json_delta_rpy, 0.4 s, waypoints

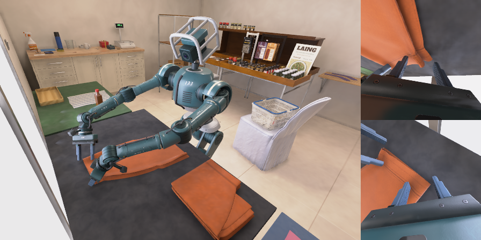R 689 -75 829, 28 48 -83, 77 -63 -10, 58. L 686 83 829, 28 -47 -83, 76 64 -10, 64. Base. Camera 765 750 1487, -56 -65 -51, -77 63 5

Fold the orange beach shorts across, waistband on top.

{"right": {"position": {"x": 0.0, "y": 0.1, "z": -7.6}}, "left": {"position": {"x": 0.7, "y": -0.1, "z": -7.5}, "rotation": {"roll": -0.3, "pitch": 0.6, "yaw": 0.0}}, "base": {"forward": 0.0, "left": 0.2, "turn_left": 0.0}}
